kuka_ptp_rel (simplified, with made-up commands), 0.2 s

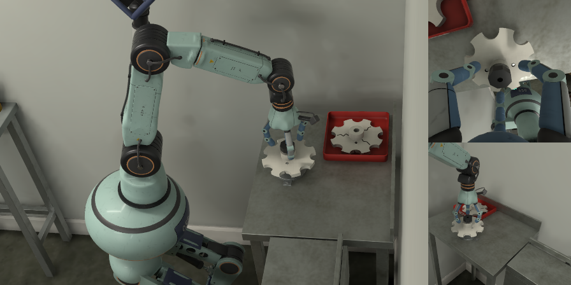R joints -12 0 109 -3 60 146, 384 77 102, -1 0 -100, -68 -73 1, 76, tips 0 -46 146, 41 22 146, -39 25 146. Torso joints 151. Camera 685 -1325 1425, -26 70 -66, 96 21 -16

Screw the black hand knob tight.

GRIP(79.7)
